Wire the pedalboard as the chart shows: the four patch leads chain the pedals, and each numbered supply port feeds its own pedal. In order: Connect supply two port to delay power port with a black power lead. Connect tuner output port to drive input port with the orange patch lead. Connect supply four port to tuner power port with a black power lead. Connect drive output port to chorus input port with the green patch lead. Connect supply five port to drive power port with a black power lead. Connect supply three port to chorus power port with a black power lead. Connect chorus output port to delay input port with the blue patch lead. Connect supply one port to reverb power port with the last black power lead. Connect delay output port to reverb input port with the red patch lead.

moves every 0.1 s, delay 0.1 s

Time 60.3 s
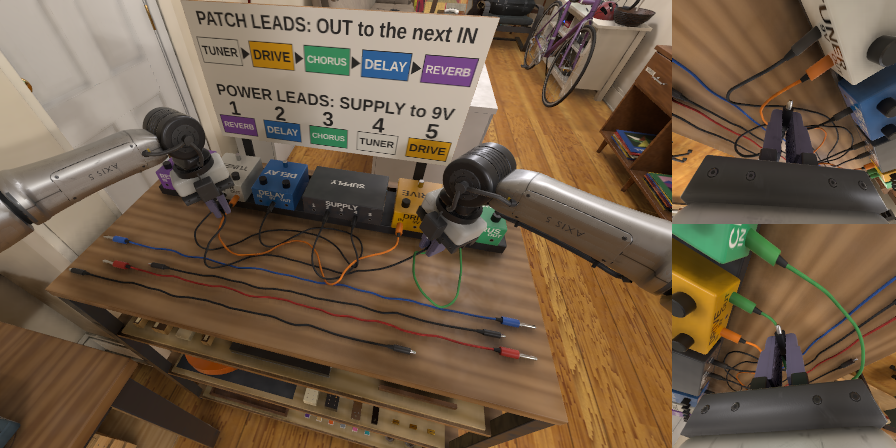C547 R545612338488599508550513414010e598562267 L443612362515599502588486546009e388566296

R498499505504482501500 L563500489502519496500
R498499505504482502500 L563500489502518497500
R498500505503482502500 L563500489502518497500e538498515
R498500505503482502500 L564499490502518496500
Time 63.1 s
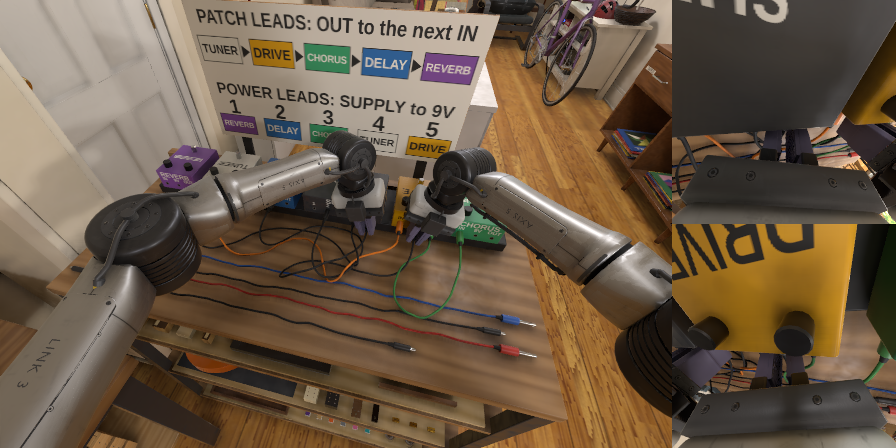C548 R541621352474596506594526477010e587573275 L518621357525596493594474477009e442574310

R503496511 L503497512
L502497510502500499500
hold
hold
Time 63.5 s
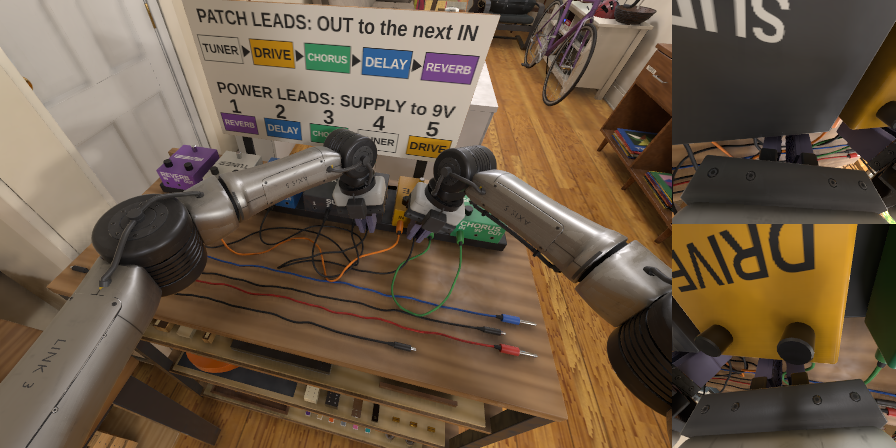C548 R541621353474596506594526477010e585573276 L518621358525596493594474477009e444574310

hold
hold
hold
hold
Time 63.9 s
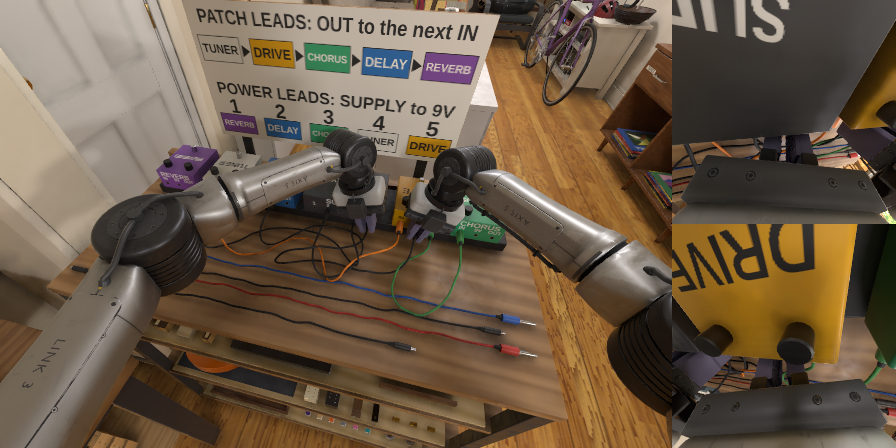C548 R541621353474596506594526477010e585574276 L518621358526596493594474477009e444574310

hold
hold
hold
hold
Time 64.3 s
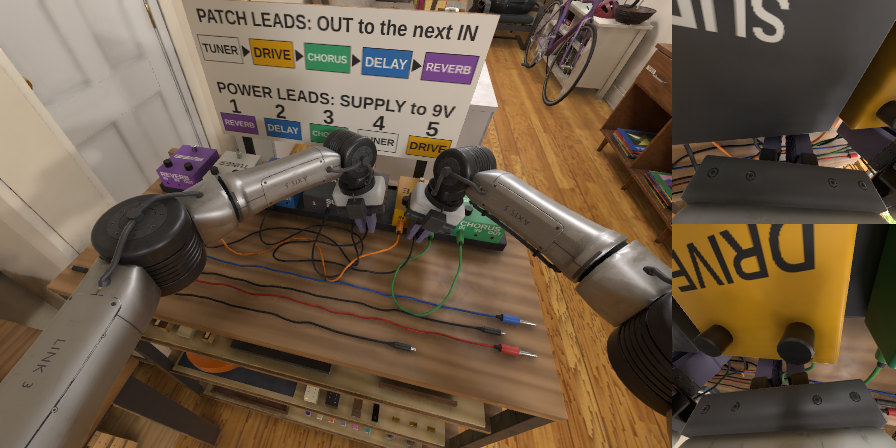C548 R541621353474596506594526477010e585574276 L518621358526596493594474477009e444574310

hold
hold
hold
hold
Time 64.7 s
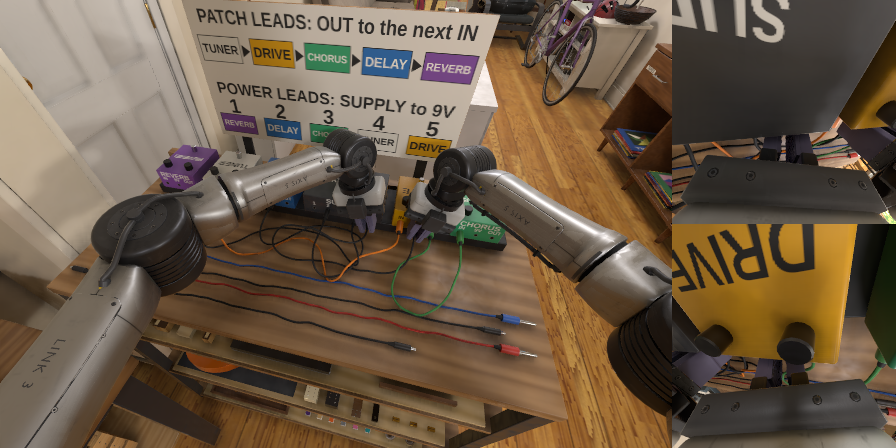C548 R541621353474596506594526477010e585574276 L518621358526596493594474477009e444574310

hold
hold
hold
hold
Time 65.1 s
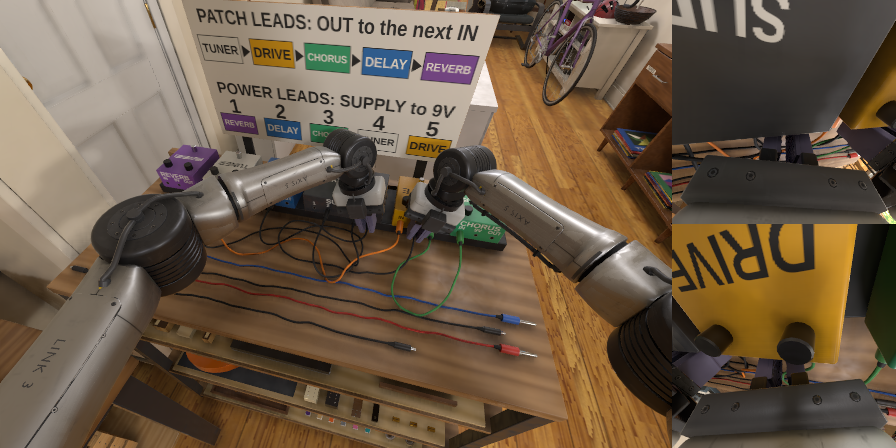C548 R541621353474596506594526477010e585574276 L518621358526596493594474477009e444574310

hold
R501498504502500500510 L501498504502499499510
R500500501501500500507 L500500500501500499507
R500500500 L500500499501500500500
hold
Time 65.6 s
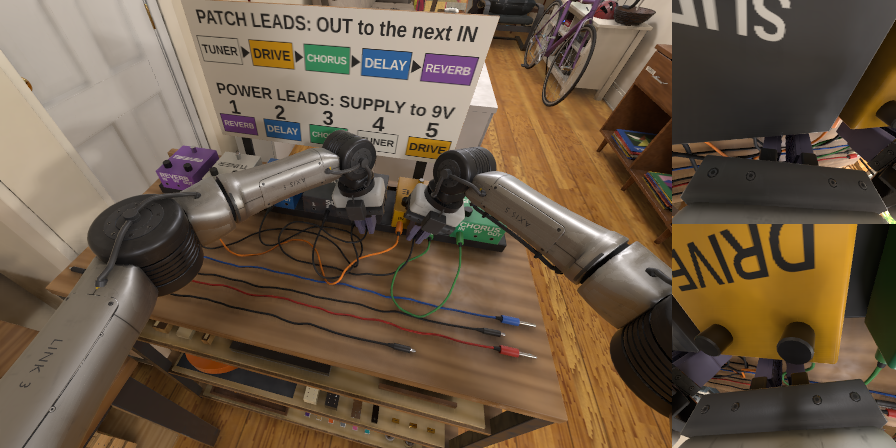C547 R541621352474596507594527477010e586574275 L518621358526596494593473477009e442575309

hold
hold
hold
hold
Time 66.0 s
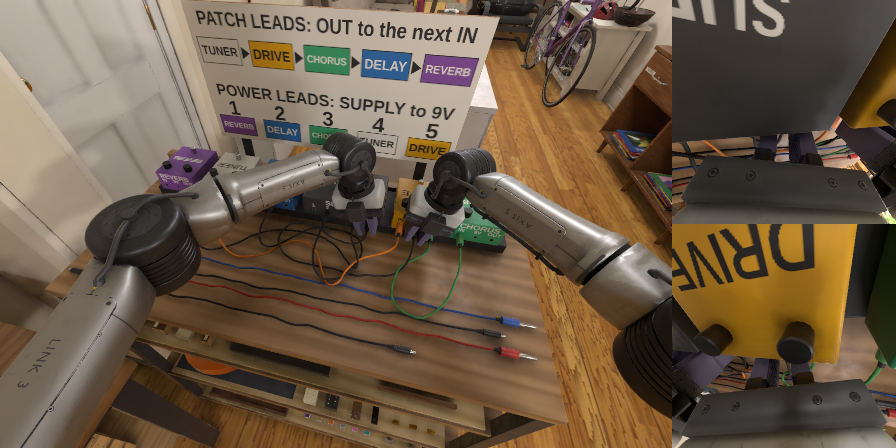C547 R541621352474596507594527477017e586574274 L518621357526596495594474477016e442575309

hold
hold
R502491496 L496489497
R504482491500501500500 L489479494500499500500
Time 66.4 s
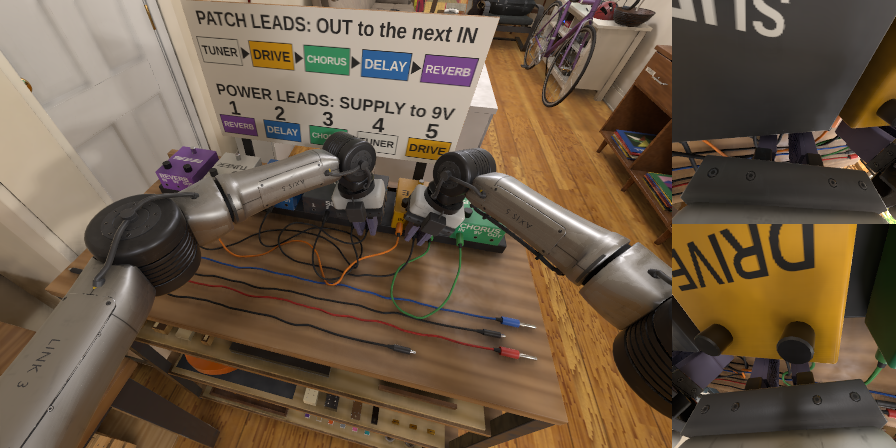C547 R541621352474596507594527477017e586574274 L518621357526596495594474477016e442575309

R508477484499507499500 L473476492499492501500
R511479477498515498500 L456481490498484503500e452481497
R513487473496521498500 L441489489496477505500
R513495472495525498500 L434495489496473506500
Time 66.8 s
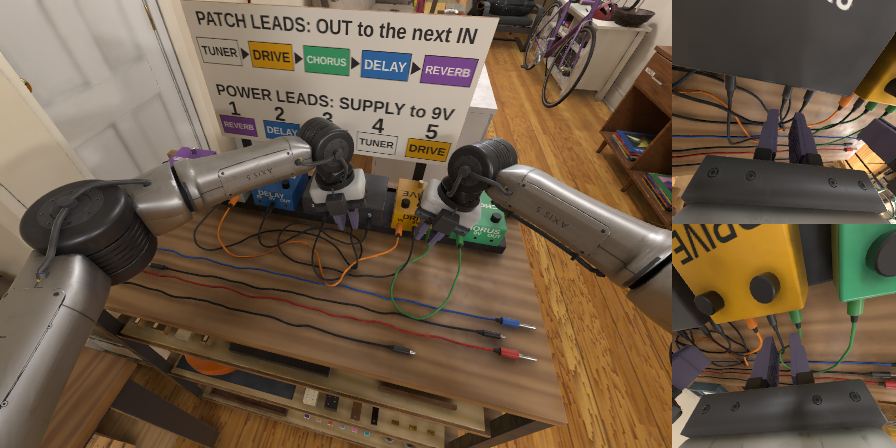C547 R545612344477597509590524464017e594569270 L504612354524597497597476491016e429569309

R514500472495528498500 L432500490495471506500
R515500473495528498500 L432500491495470506500
R515500473495528497500e520489484 L431500491495470506500
R515500473495528497500e518487484 L431500491496470506500
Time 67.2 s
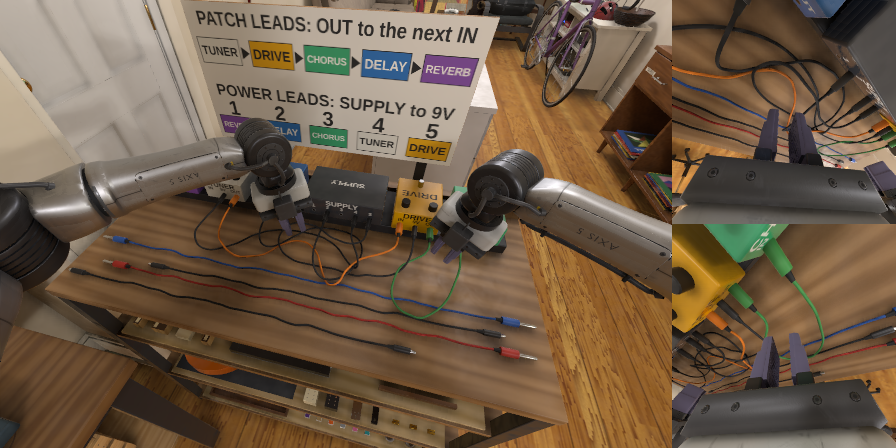C547 R551611333484598510569518430017e605565263 L476611350516599500593485533016e405565303

R514500473495528498500 L431500491496470506500
R515500472494527498500 L432500491496470507500
R515499472494527497500 L432500491495471507500
R514499473495528497500 L432500491495471506500e463498472
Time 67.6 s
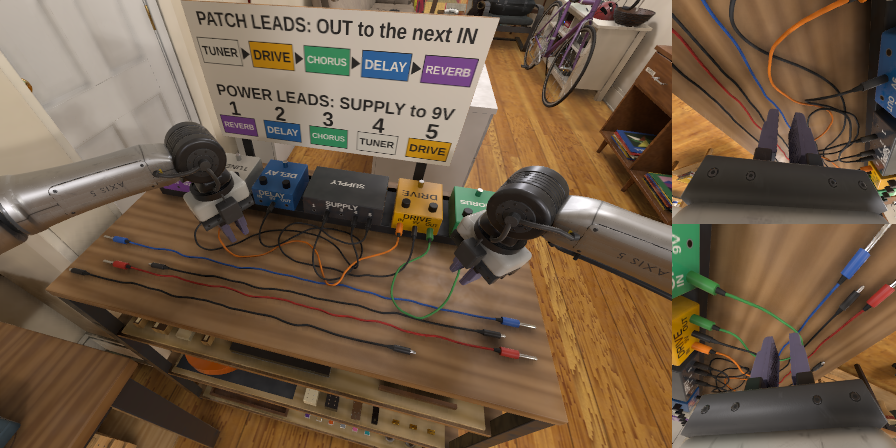C547 R557611322492599508537510408017e613560256 L448611346508600500572495570016e385564294

R514500473495528497500 L434500490496472506500e466497471
R514500473495527498500 L440499491497474506500
R513500475495524498500 L450499492497478505500
R511499479496521498500e509492488 L460499494497482504500
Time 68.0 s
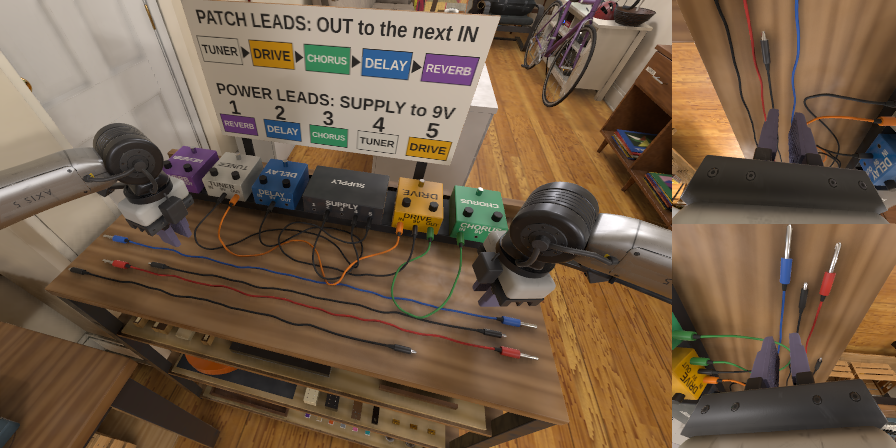C547 R563611310497600503498503400017e619557250 L422611342501600496540503592016e371563282

R508500486497515498500 L472500497498488503500
R504499492498509499500 L483500498499493502500
R502500496499504500500 L492500499499496501500
L497500500
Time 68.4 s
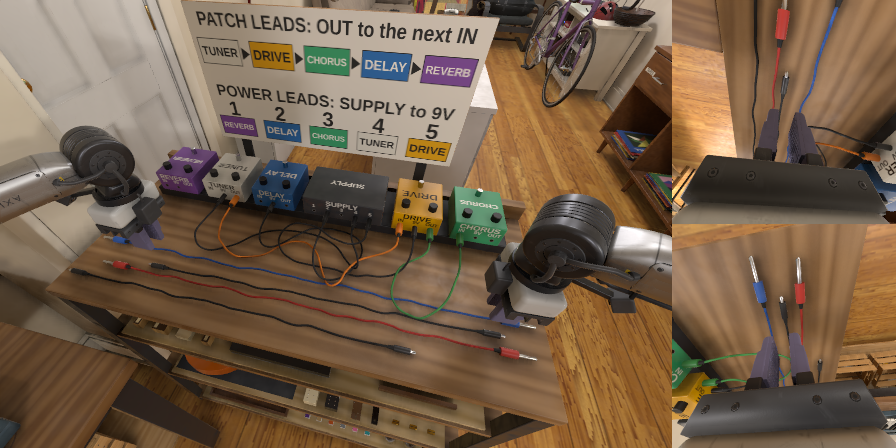C547 R566611305500600500479500402017e621556246 L411611341498600493524507597016e366565277

hold
R500500500500500500500 L500500500
hold
hold
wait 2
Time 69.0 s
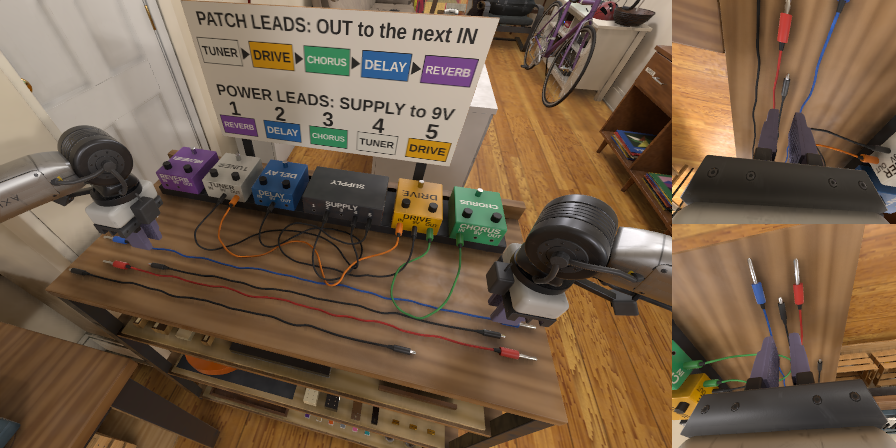C547 R566611304500600500479500402017e622556245 L411611341498600493523508597016e366565276

R500512500 L500512499
R500525499 L499524499500499500500
R501534499 L499534497
R501535499 L499535497501499500500
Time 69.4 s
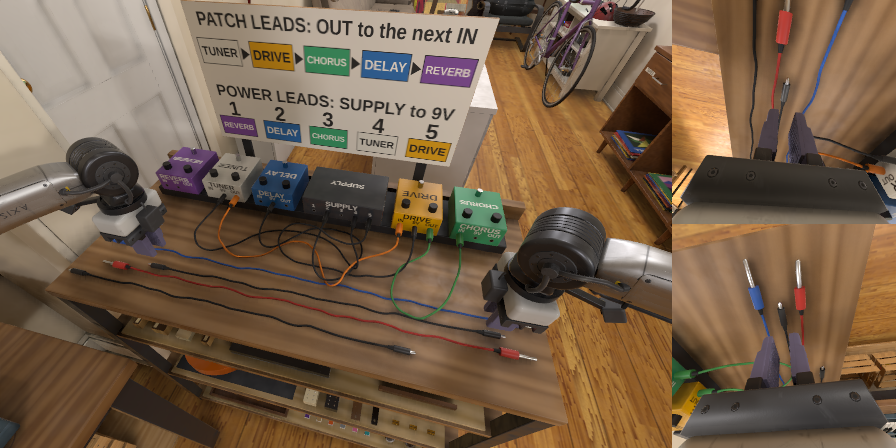C547 R566618304500600500479500402017e622558246 L410618340498600493523508597016e365566276

R500530500 L499530498
R500522500 L499522499
R500515500 L500515500
R500510500 L500511499
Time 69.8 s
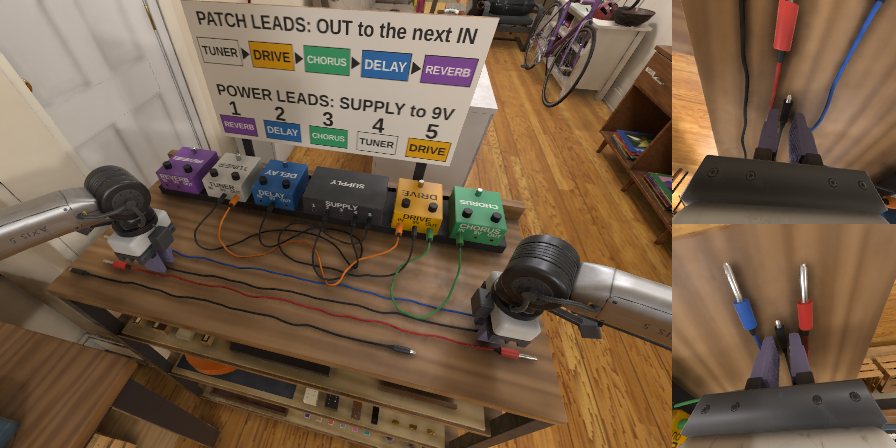C547 R566629304500600500479500402017e622565247 L410629339498600493522507597016e365571276

R500505500
hold
hold
R500500500500500500484 L500501500500500500484
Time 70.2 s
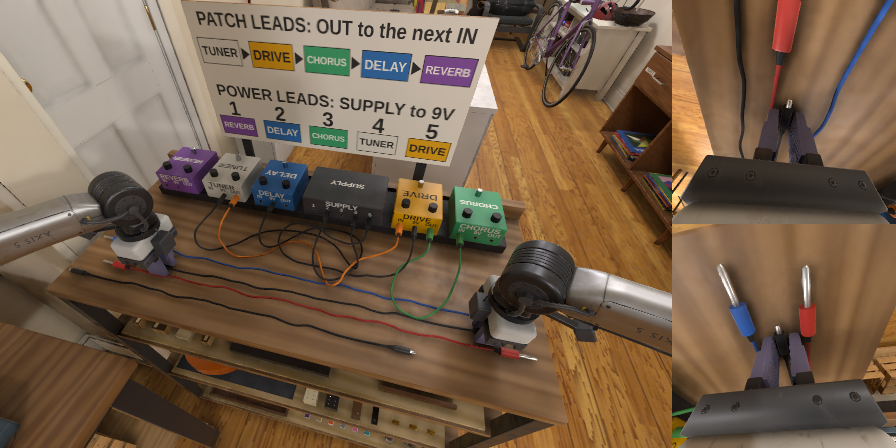C547 R566631304500600500479500402017e622566247 L410631339498600494522507597016e365571276

hold
hold
hold
hold
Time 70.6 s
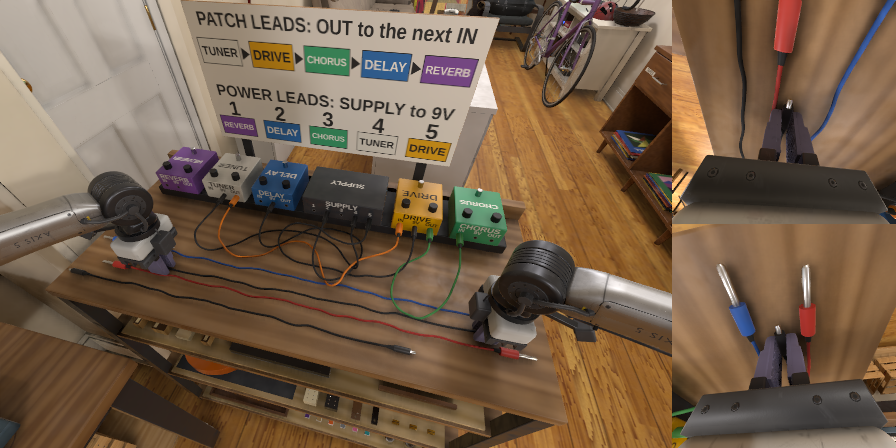C547 R566631304500600500479500402010e622566248 L410631339498600493522507597010e365571276

hold
hold
hold
R499488502 L503489503500501500500
R498475505500498500500e496485502 L507476506500502500500
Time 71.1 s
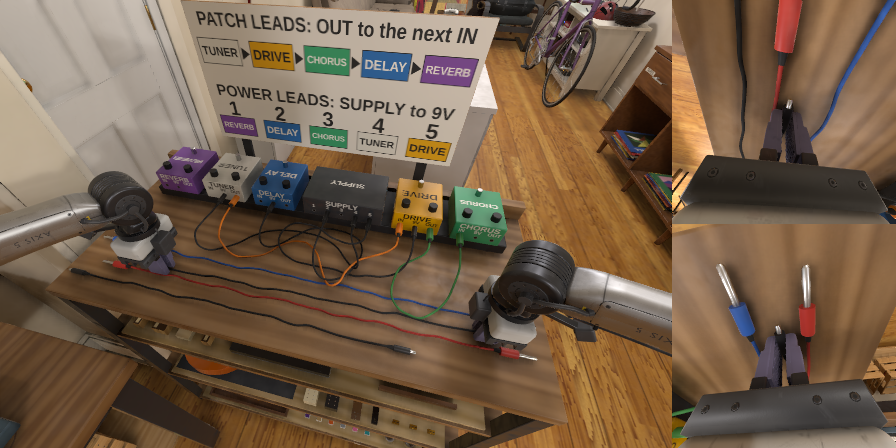C547 R566630304500600500479500402010e622565248 L411630339498600493523507597009e365571277

R497461514500494500500 L513461514500506499500
R498456524500489499500 L518455524500512499500
R503465539500481500500 L525465538501520499500e532482529
R509480550500474500500 L531481547501527499500
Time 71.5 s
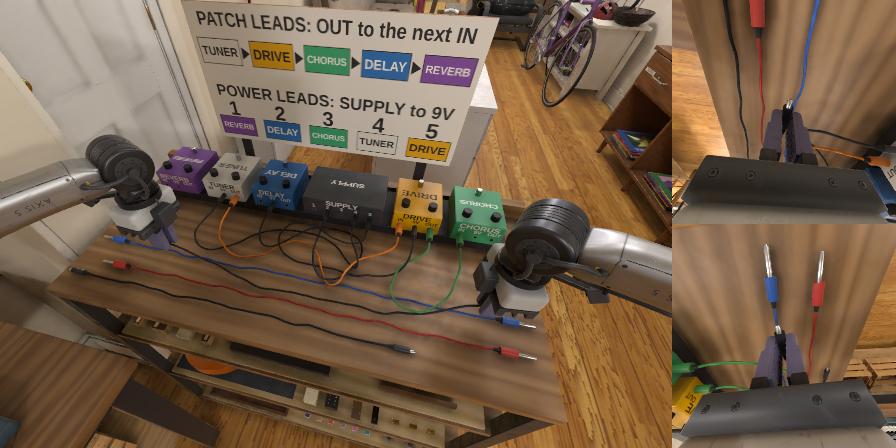C547 R565615311500600500490500400010e619559250 L416615347499600493534507594009e369567281

R511493547500471500500 L540493542501530499500
R509498536500470500500 L549498528501532499500
R506501522500470500500 L558500510502532499500
R503501512501471500500 L565500498502531499500
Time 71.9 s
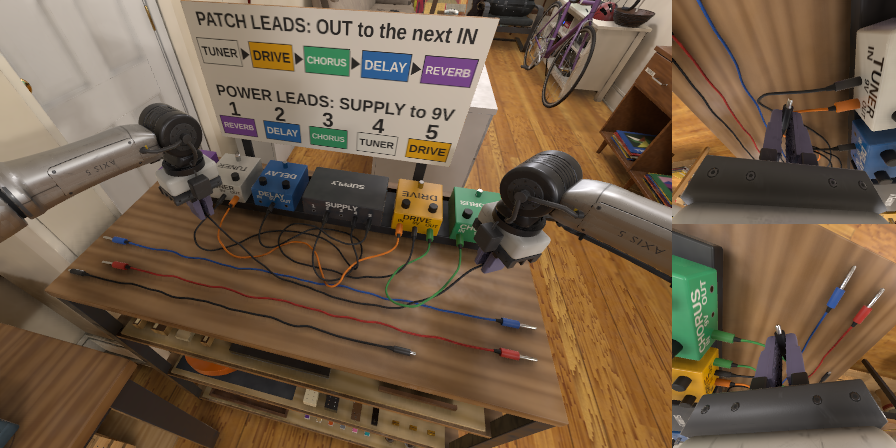C547 R569611329500600499532499405010e610560258 L434611361498600495571505570009e387563294

R502500508501471500500e495499504 L568500493501530499500
R502500507500471500500 L568499492501530499500
R502499508500471500500 L567499492501531498500
R501500507500472500500 L566499491501530498500e542498514
